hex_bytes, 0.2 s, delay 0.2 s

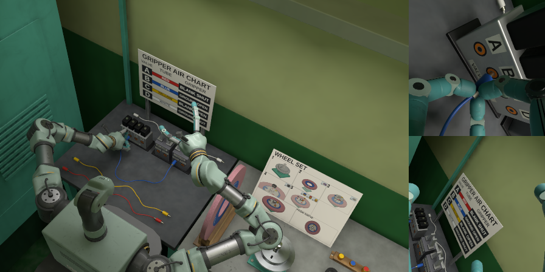R 29 1047 924, -30 7 95, 94 -13 31, 142, tips 0 -82 147, 71 41 147, -71 41 147. L -252 1585 1261, 34 67 66, 31 -74 60, 8, tips 0 11 130, 10 -4 133, -12 -6 132. Base. Camera 1637, 7 77 64, 100 -9 0

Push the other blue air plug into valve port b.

80080080080080080000080080080080080080080080080080280E80E8227FD7FAFFF800800800800800800800800800800800800
